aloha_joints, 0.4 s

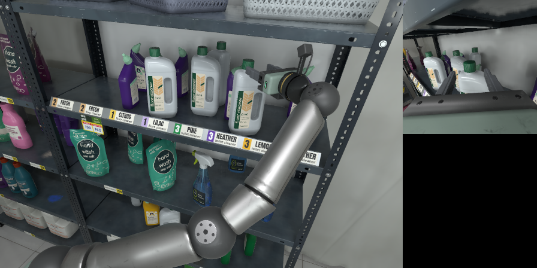R joints 74 70 126 46 -25 74 -49, 571 -335 1016, 74 67 -2, 67 -74 1, 62. Torso joints 556. Base. Camera -143 -399 1240, 80 26 -54, 33 -94 3
[1.291, 1.227, 2.191, 0.795, -0.444, 1.290, -0.860, 0.56, 0.556, 0.000, 0.000, 0.000]

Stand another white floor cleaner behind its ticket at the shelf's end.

[1.247, 1.215, 2.173, 0.784, -0.446, 1.263, -0.860, 0.56, 0.556, 0.000, 0.000, 0.000]
